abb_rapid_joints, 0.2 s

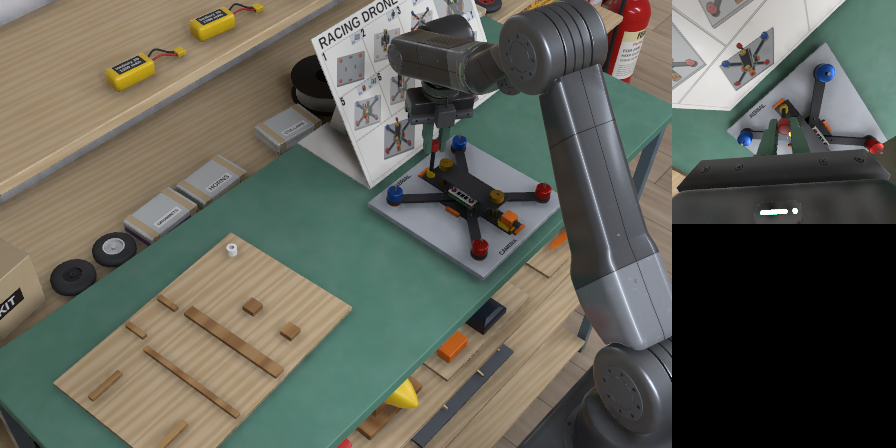R joints 18 52 64 0 64 17, 623 -254 955, 0 -1 -100, -57 -82 1, 16. Torso joints 497. Base. Camera -73 733 2004, 47 -50 -73, -72 -70 1
MoveAbsJ [18.1,52.1,63.6,-0.4,64.2,16.5], vmax, fine, tool0;
g_MoveTo 16.2;
Set_torso [496.5];
Set_base [0.0,0.0,0.0];

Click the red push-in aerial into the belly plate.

MoveAbsJ [18.1,52.5,63.7,-0.4,63.6,16.5], vmax, fine, tool0;
g_MoveTo 0.3;
Set_base [0.1,0.2,0.0];
